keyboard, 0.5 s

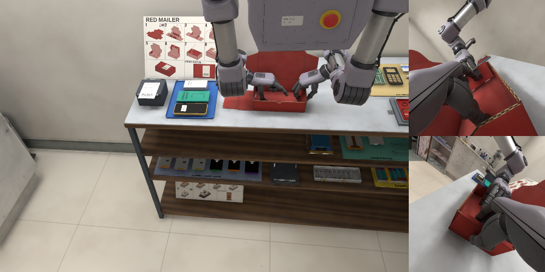R 344 948 1130, -13 99 3, -98 -14 16, 20, tips 13 29 124, 22 65 125, 5 65 124, -12 43 57, -28 40 52. L 229 948 1152, 49 87 -8, -86 49 12, 57, tips 15 2 122, 25 -97 126, 5 -43 75, -11 -40 66, -27 -38 60. Base. Camera 987, -6 71 70, 100 9 0

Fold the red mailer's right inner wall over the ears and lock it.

R> d1 r1 l1 x20 thumb 5 32 -17 index -1 -18 -6 middle 0 -16 -7 little 0 0 -1 L> z13
